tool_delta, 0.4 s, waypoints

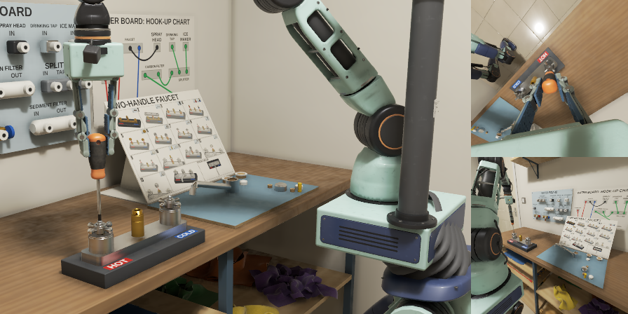R -252 211 1073, 0 100 1, -89 0 -45, 31. Base. Camera 467, 0 21 98, 100 -1 0

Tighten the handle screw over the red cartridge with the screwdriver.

R499501505500501584469 B500500500
